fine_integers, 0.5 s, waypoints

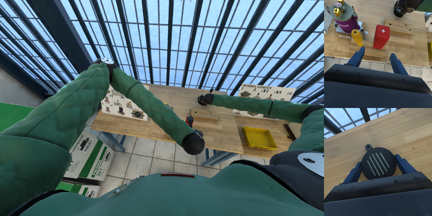R 763 -508 31, 61 -27 -74, -41 -91 0, 92. L 398 -213 217, 62 -25 -74, -37 -93 0, 72. Base. Head -8 52. Camera 137 -20 800, 60 -8 -79, -14 -99 0
76314,-50757,3147,27399,-5912,10492,9220,39812,-21262,21736,27657,-5298,10603,7226,0,0,0,-1407,9082

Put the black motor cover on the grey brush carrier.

73786,-42389,12501,28974,-1440,11152,8222,39696,-21251,20650,27619,-5417,10568,7226,-1,0,-1,-1402,9080
